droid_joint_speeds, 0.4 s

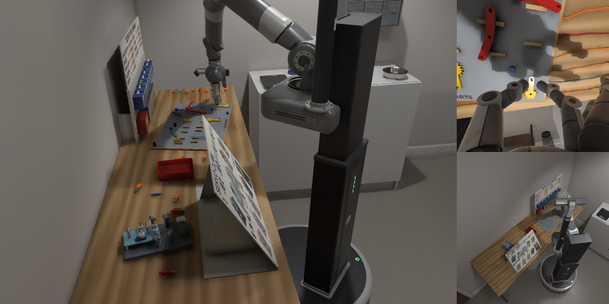R joints -13 51 -38 102 31 44 -1, 600 -168 913, 4 -8 -100, 53 -84 9, 14, tips 0 -20 176, 30 124 157, 0 18 179, -30 123 158. Torso joints 850. Base. Camera -486 1220 1611, 52 -70 -50, -81 -58 -4

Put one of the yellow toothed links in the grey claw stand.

[0.05, 0.08, 0.07, -0.03, 0.08, -0.07, -0.01, 0.90, 0.000, 0.000, 0.000, 0.000, 0.000, 0.000, 0.000, 0.000, 0.000, 0.000, 0.000, 0.000, 0.000, 0.000, 0.000, 0.000]
